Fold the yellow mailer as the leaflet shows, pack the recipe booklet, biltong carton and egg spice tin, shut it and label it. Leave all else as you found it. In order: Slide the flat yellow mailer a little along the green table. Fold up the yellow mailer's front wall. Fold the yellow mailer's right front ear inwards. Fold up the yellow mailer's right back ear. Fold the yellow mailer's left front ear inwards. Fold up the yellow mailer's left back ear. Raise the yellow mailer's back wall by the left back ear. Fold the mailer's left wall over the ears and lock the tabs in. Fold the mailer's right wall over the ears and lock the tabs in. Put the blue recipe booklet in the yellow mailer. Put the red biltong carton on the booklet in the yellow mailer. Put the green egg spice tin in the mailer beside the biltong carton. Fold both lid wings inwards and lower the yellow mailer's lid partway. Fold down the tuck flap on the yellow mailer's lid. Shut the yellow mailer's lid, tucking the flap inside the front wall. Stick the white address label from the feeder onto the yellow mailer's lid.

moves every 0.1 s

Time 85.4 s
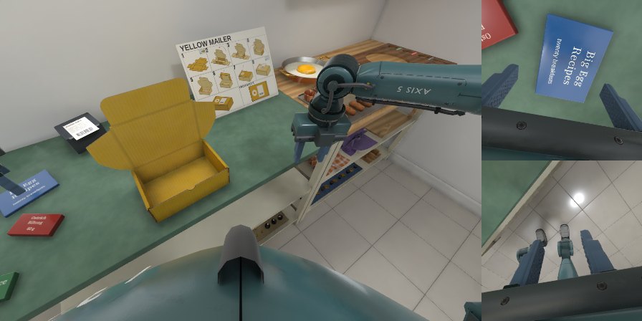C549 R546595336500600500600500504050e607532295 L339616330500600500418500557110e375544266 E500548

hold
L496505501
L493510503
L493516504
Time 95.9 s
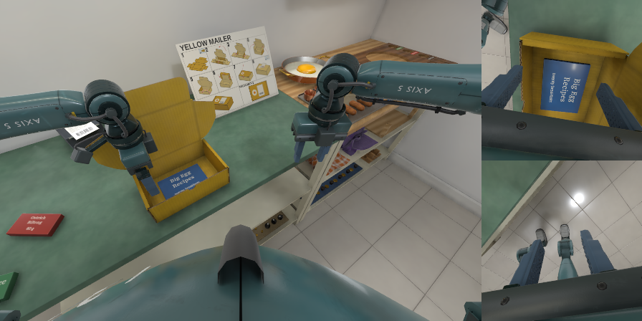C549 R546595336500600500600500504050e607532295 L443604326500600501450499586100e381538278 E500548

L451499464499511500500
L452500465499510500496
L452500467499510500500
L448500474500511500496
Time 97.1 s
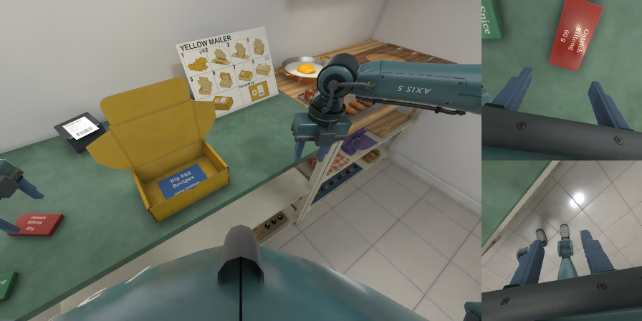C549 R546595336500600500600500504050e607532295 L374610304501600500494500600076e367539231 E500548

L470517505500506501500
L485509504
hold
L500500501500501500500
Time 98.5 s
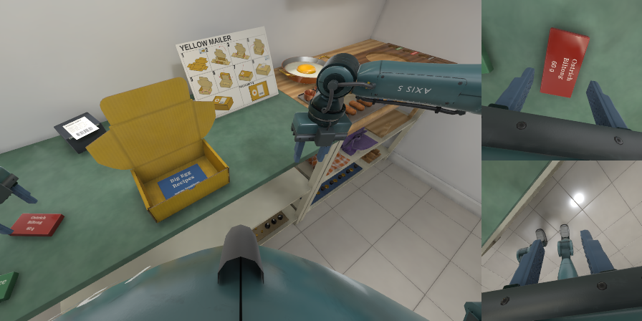C549 R546595336500600500600500504050e607532295 L363617305500600500501500600071e367539234 E500548

L499530499
L500528500
L500523500
L500515500
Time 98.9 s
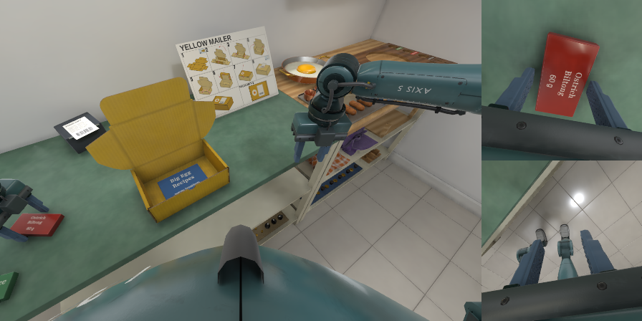C549 R546595336500600500600500504050e607532295 L363629305500600500501500600071e368541237 E500548

L500508500
hold
hold
hold
L500500500500500500497
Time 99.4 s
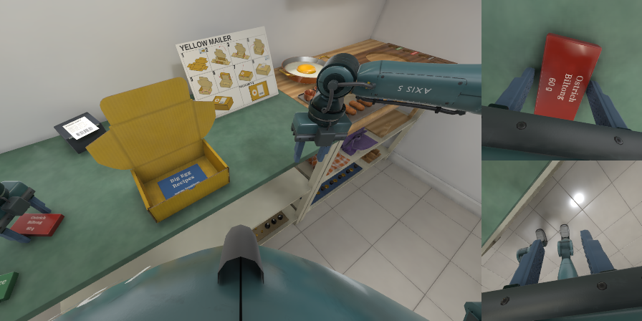C549 R546595336500600500600500504050e607532295 L363631305500600500501500600071e368541238 E500548

hold
L500500500500500500497
hold
L500500500500500500497
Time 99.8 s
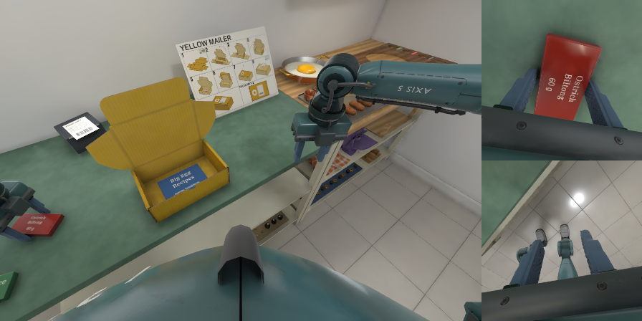C549 R546595336500600500600500504050e607532295 L363631305500600500501500600065e368541238 E500548

hold
L500500500500500500497
hold
L500500500500500500497
hold
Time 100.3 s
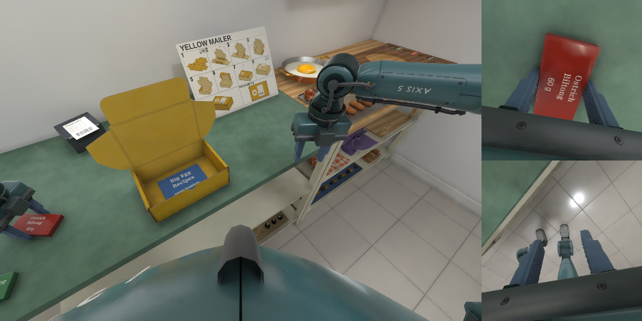C549 R546595336500600500600500504050e607532295 L363631305500600500501500600058e368541238 E500548

hold
hold
L500500500500500500497
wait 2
L500485500500503500500
L502469499500507500500
L512459499500510500500
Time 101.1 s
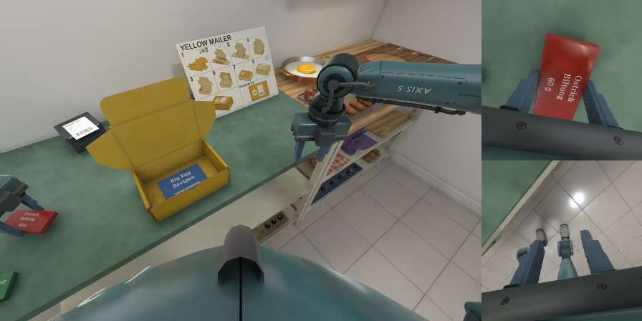C549 R546595336500600500600500504050e607532295 L364622305500600500507500600057e367540236 E500548

L526459497500512500500
L544462497500513500500
L557467496500513500500
L564475497500513500500
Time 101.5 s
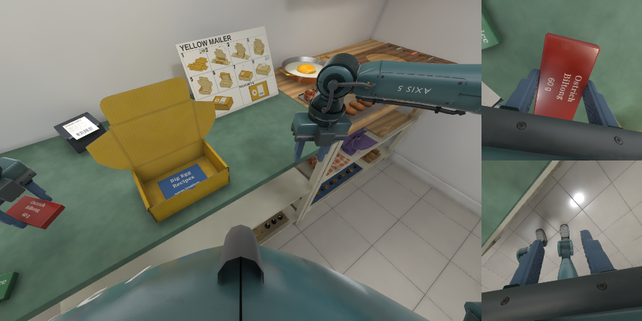C549 R546595336500600500600500504050e607532295 L383607304499600501525500597057e367538231 E500548

L566483499500513500500
L565492502499513500500
L563498505499513499500
L558500513499513499500
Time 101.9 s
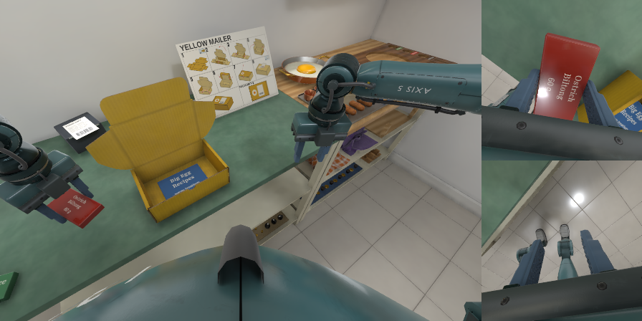C549 R546595336500600500600500504050e607532295 L410604305500600500543500590057e368540241 E500548

L554500521500513499500e510503554
L551500528500513500500
L549500533500512500500
L550501534500512499500
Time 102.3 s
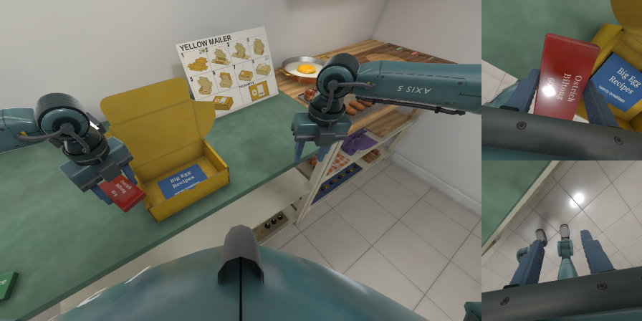C549 R546595336500600500600500504050e607532295 L431604318499600500559501581057e374541265 E500548

L550501535500513499500
L550501535500513500500
L550501535501513500500
L549501536501513500500
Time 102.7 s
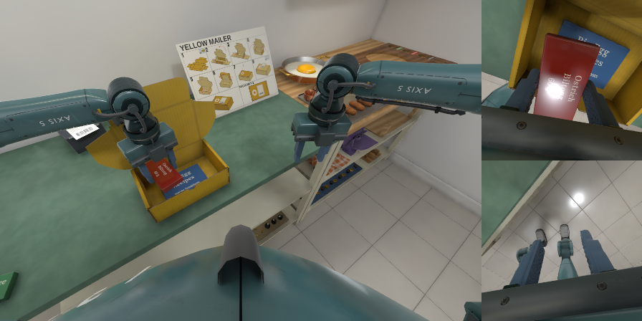C549 R546595336500600500600500504050e607532295 L450605330500600500571501570057e389544287 E500548

L545502536501512499500
L536502530500510499500
L524501522500507500500e525498517
L511500512501504500500
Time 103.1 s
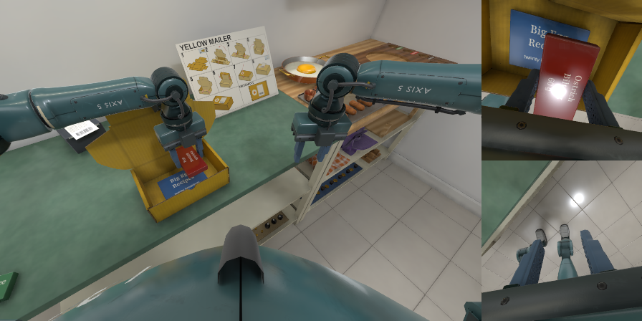C549 R546595336500600500600500504050e607531295 L466605344500600499581501558057e404544299 E500548

hold
L500500500
hold
L500501501
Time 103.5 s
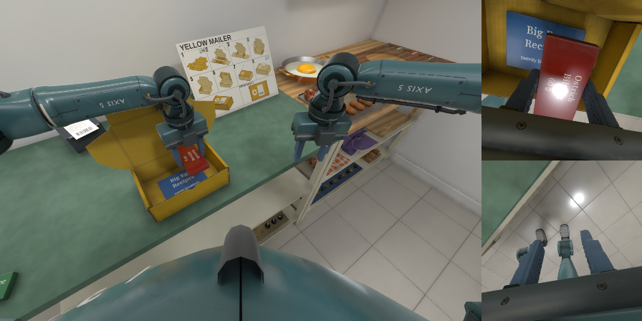C549 R546594336500600500600500504050e607532295 L466605344500600500582500558057e405544300 E500548

L497507504
L496515507
L497527505
L499537502
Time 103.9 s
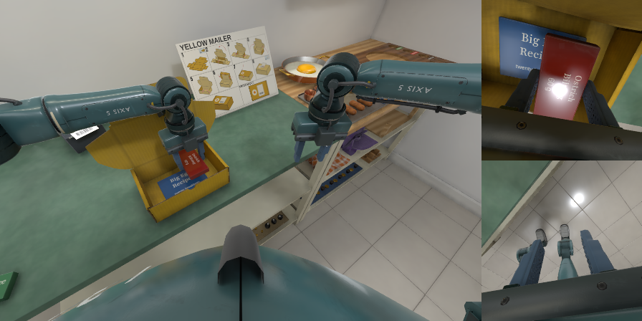C549 R546594336500600500600500504050e607532295 L465614346500600500582500558057e406547300 E500548

L500540500
L500536500
L500525501
L500516500
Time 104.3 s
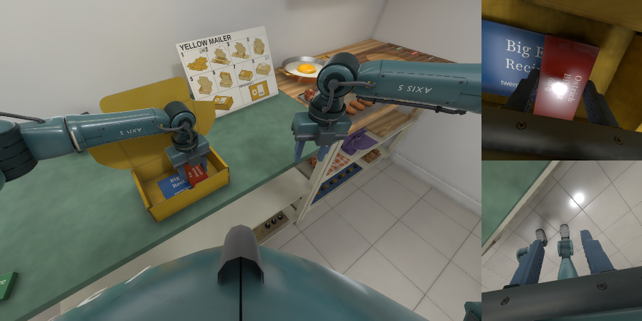C549 R546594336500600500600500504050e607532295 L465626346500600500582500558057e408554300 E500548

L499507500
L500502500500500500509
hold
hold
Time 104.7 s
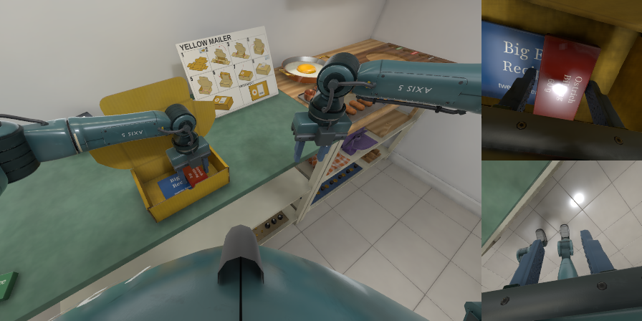C549 R546594336500600500600500504050e607532295 L465628346500600500582500558066e408554300 E500548

hold
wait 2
L499483500
L500465500
L501453499
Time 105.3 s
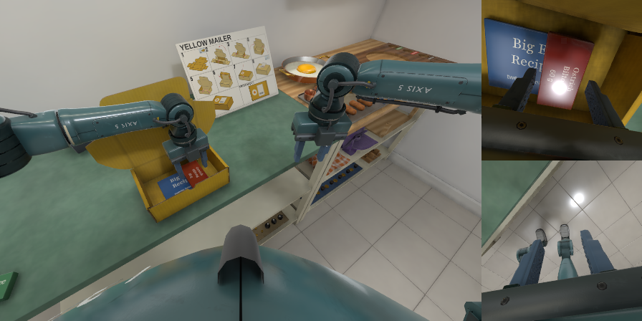C549 R546594336500600500600500504050e607532295 L465619346500600500582500558066e407551300 E500548

L501454496
L497461491
L492472485500499500500
L482485479500495500500
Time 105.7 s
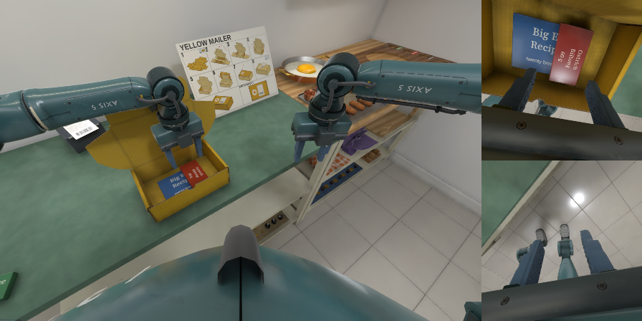C549 R546594336500600500600500504050e607532295 L463604341500600501581499559066e403544299 E500548

L471495476500491500500
L460499471499487500500
L453499466499484500500e460495462
L450499464499483500500e458494454
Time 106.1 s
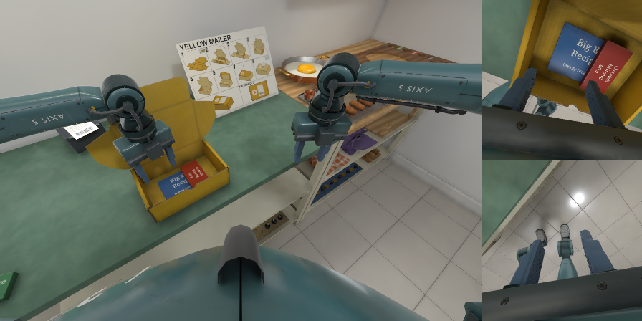C549 R546595336500600500600500504050e607532295 L446603329500600500567500574066e388543286 E500548

L450499464500483500500e463494451
L452500465500483500500
L453499467500482500500
L453500467499482500500
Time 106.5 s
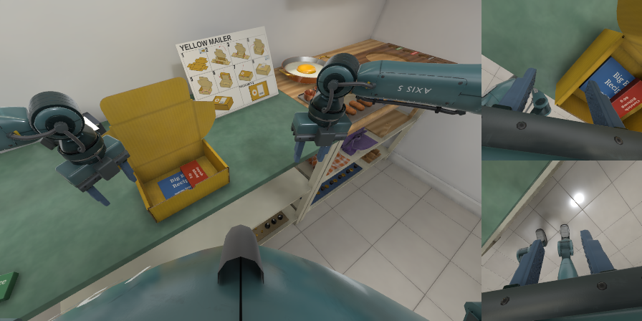C549 R546595336500600500600500504050e607532295 L426603314501600501547499588066e374541264 E500548

L452500469499483501500
L447500478499483501500
L442500487499483500500
L443501486500483500500
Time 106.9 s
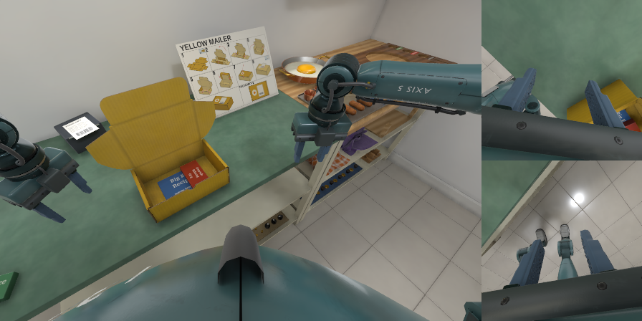C549 R546595336500600500600500504050e607532295 L403603305500600500523500597066e368540241 E500548

L448502479500483500500
L453505471500483500500
L456508467500483500500
L457512463500483501500e506498455
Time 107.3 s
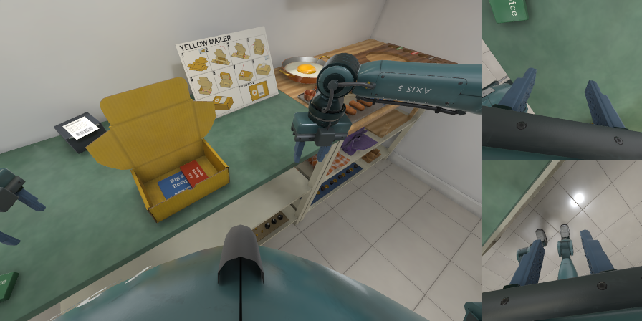C549 R546595336500600500600500504050e607532295 L385605294500600501502499600066e368537222 E500548

L458515460499483500500e509499456
L462518456500483500500e513495456
L465520453500483500500e514492461
L474517459500486501500e513493469
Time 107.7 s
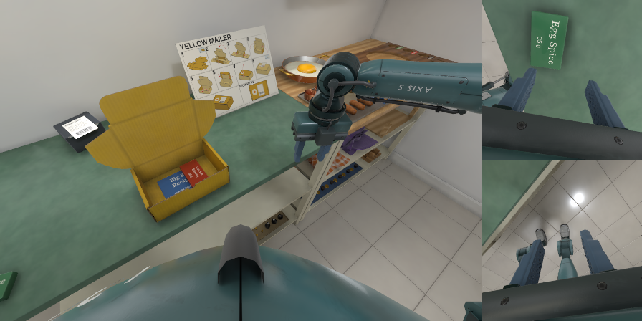C549 R546594336500600500600500504050e607532295 L368613274500600500474500597066e373535204 E500548

L483512470500490500500e510497478
L492508483e505498490
Le502501496
hold
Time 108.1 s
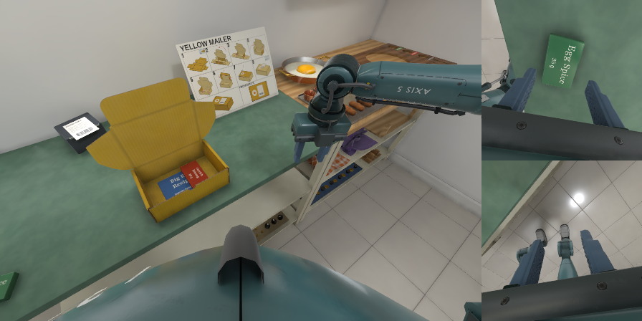C549 R546595336500600500600500504050e607531295 L365616268500600500469500595066e376534198 E500548

hold
hold
hold
L497512497
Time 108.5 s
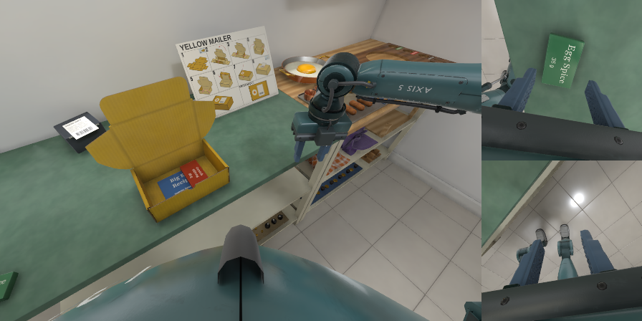C549 R546594336500600500600500504050e607532295 L365615268500600500469500595066e376534198 E500548

L495524495
L496530496
L499528499
L500523500
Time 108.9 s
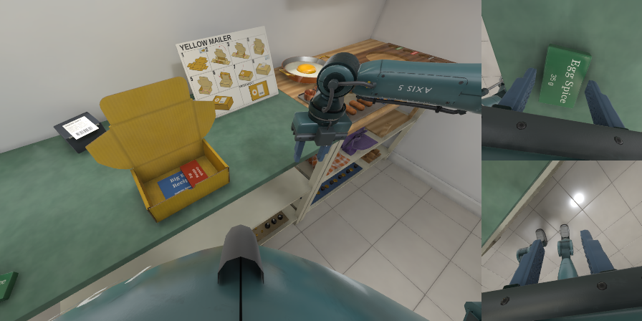C549 R546594336500600500600500504050e607532295 L363626266500600500469500595066e374535202 E500548

L500516500
L500508500
hold
hold
hold
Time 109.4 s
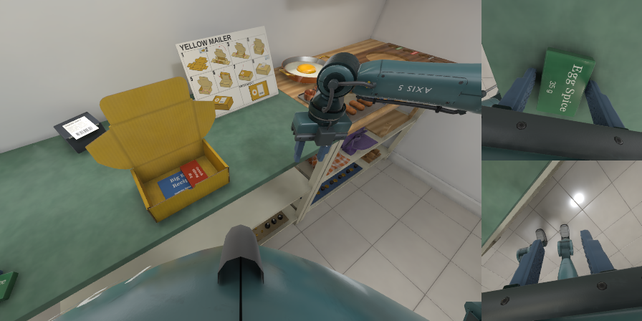C549 R546594336500600500600500504050e607532295 L363631266500600500469500595066e373535204 E500548

L500500500500500500496
hold
L500500500500500500496
hold
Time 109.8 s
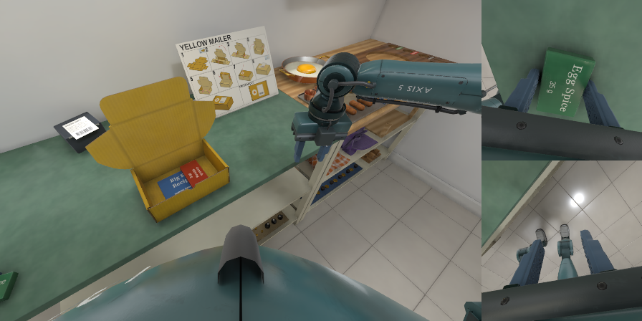C549 R546594336500600500600500504050e607532295 L363631266500600500469500595058e373535204 E500548

L500500500500500500496
hold
L500500500500500500496
hold
L500500500500500500496
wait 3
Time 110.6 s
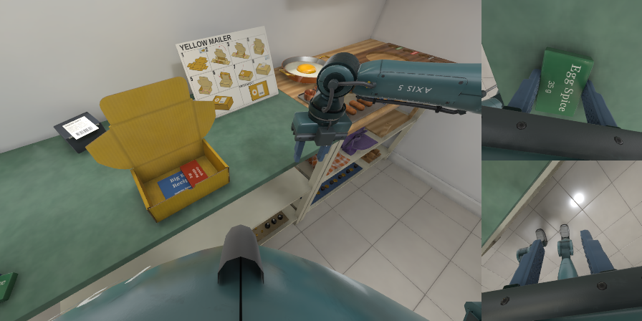C549 R546594336500600500600500504050e607532295 L363631266500600500469500595053e373535204 E500548

L500485500500505500500e504501490
L501470501500510500500
L506464507500514500500
L513467516500516500500
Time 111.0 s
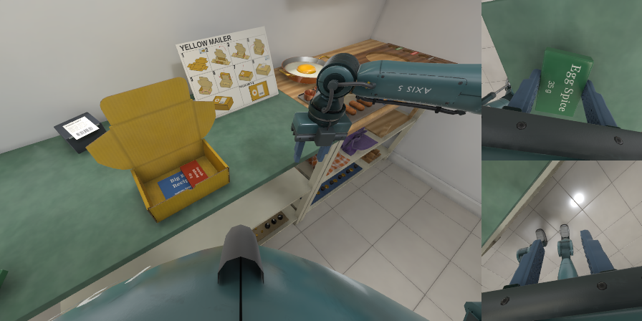C549 R546595336500600500600500504050e607532295 L364621267500600500481500598053e375534200 E500548

L522470529500517500500
L531472539500517500500
L539476546500517500500e486508538
L544480550500517500500e485512548
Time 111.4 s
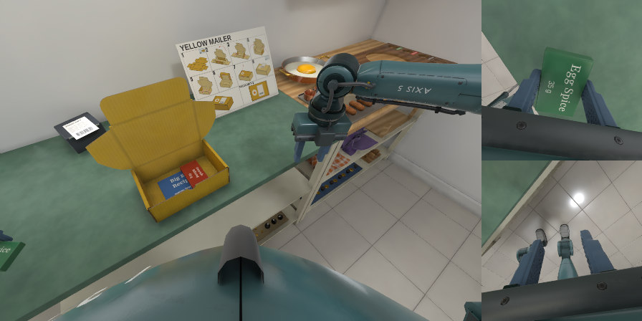C549 R546595336500600500600500504050e607532295 L376610282500600500505500600053e371535210 E500548

L547484551500517500500
L548488547500517500500
L550493538500517500500
L551497529500517500500
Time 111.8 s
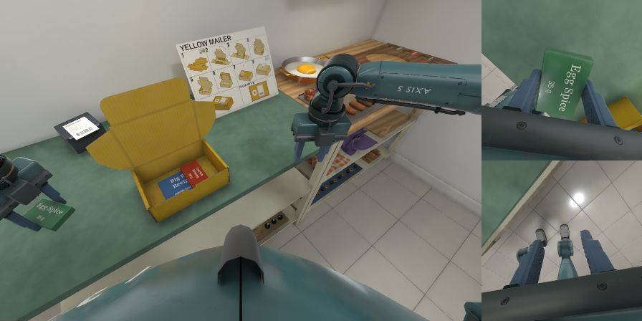C549 R546595336500600500600500504050e607532295 L394605300500600500527500596053e367539234 E500548

L553499518500517500500
L556499512501517500500
L554500517501517499500
L549501527500517499500
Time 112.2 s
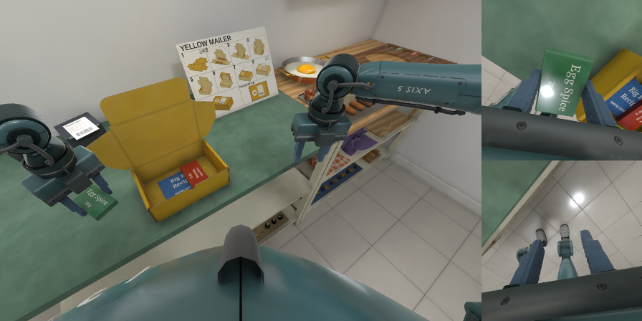C549 R546595336500600500600500504050e607532295 L419604310500600500552500585053e370541253 E500548

L547502533500517500500
L547502534500517500500e527503556
L547502534500517500500e531501553
L544501534500517499500e533501547
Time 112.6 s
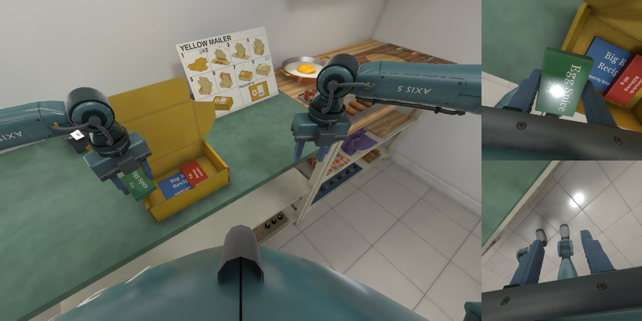C549 R546595336500600500600500504050e607532295 L439605324499600500572501570053e381543277 E500548

L535502529501514499500
L523501521501509500500
L511501511501504500500
hold
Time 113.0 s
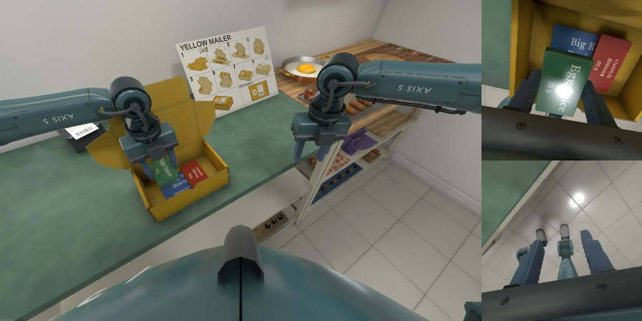C549 R546595336500600500600500504050e607532295 L450606333500600500581500558053e390543288 E500548

hold
hold
hold
L498506503
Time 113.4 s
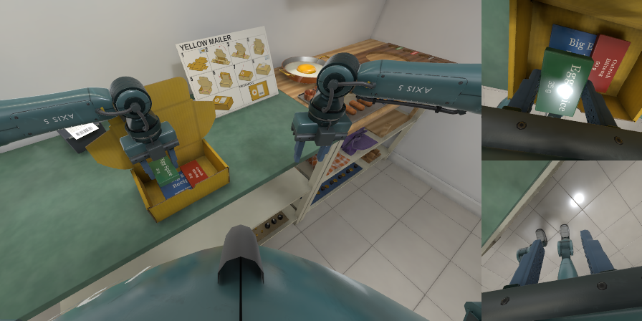C549 R546595336500600500600500504050e607532295 L450606333500600500581500558053e390543288 E500548

L496515505
L497528504
L499537502
L500540500
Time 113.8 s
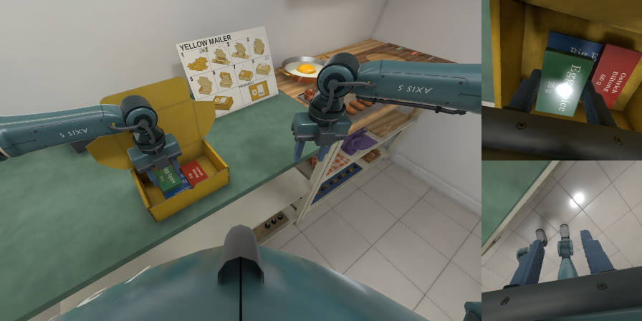C549 R546595336500600500600500504050e607532295 L449618335500600500581500558053e391548288 E500548

L500536500
L500525500
L500516500
L500507500
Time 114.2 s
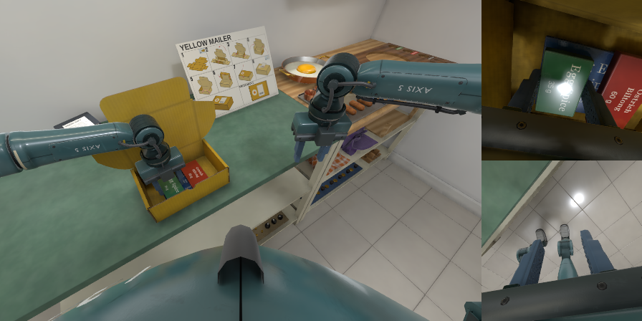C549 R546595336500600500600500504050e607532295 L449628335500600500581500558054e392553289 E500548

L500502499500500500510
L500500499500500500508
hold
L500500500
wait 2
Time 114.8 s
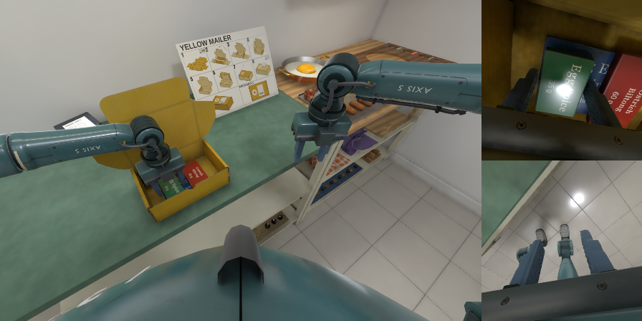C549 R546595336500600500600500504050e607532295 L449628334500600500581500558062e392553289 E500548

L500483500
L500465500
L501453499
L502454497499500500496
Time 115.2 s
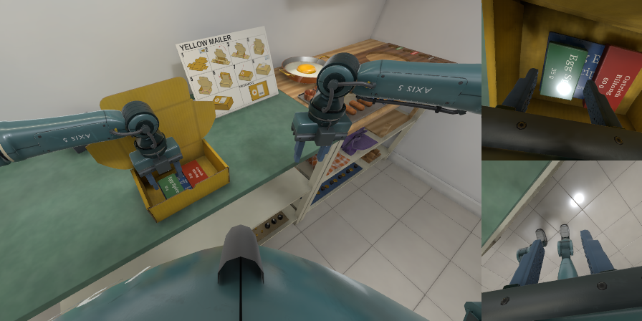C549 R546595336500600500600500504050e607532295 L449616334500600501581500558062e391548288 E500548

L504460494e496481499
L506467491500500500496
L509465487
L511461485500500500496
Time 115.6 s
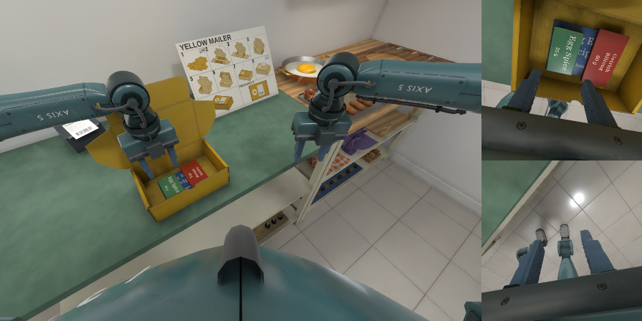C549 R546594336500600500600500504050e607532295 L451600331500600501581500558054e390541288 E500548

L509467487
L506477491
L503488495
hold
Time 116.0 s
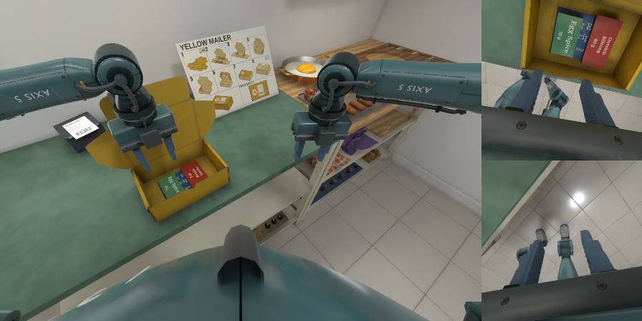C549 R546594336500600500600500504050e607532295 L454589327500600500581500559050e390537288 E500548

hold
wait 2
B500499501
B501497507
B503493519
